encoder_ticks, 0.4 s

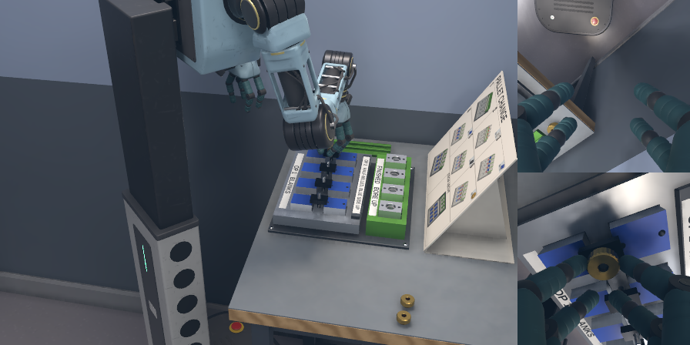R joints 10 9 -43 96 16 -104 108, 338 -71 47, -13 -6 -99, 43 -90 0, 26, tips 19 -22 131, 19 21 131, -19 12 131, -19 -12 131. L joints -15 43 -33 137 24 -97 -35, 242 182 104, 0 0 -100, -8 100 0, 52, tips 19 34 131, 19 -34 131, -19 -34 131, -19 34 131. Torso joints 938. Base. Camera -548 -1219 922, 42 72 -55, 85 -52 -3
2160,2154,1564,3136,2230,861,3278,26,19,-22,131,19,21,131,-19,12,131,-19,-12,131,1881,2534,1670,3601,2325,943,1651,52,19,34,131,19,-34,131,-19,-34,131,-19,34,131,938,0,0,2048

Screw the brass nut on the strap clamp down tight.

2139,2133,1596,3139,2211,857,3358,4,19,13,112,19,-26,99,-19,-29,98,-19,29,98,1881,2534,1670,3602,2325,943,1651,52,19,34,131,19,-34,131,-19,-34,131,-19,34,131,938,0,0,2048
